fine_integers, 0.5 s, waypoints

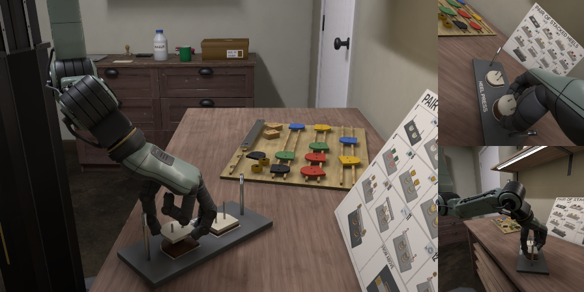R 475 -315 55, -1 0 -100, 97 22 -1, 54, tips 19 18 149, 31 92 150, 8 90 150, -13 52 68. Base. Camera 737 -925 452, -27 90 -35, 96 28 -2
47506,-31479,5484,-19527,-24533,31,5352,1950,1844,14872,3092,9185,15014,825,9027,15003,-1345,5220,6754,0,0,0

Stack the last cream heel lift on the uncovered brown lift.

47462,-31448,3315,-19571,-24591,8,3901,1968,2934,14757,2989,8569,14985,836,8504,14895,-1344,5229,6756,0,0,2
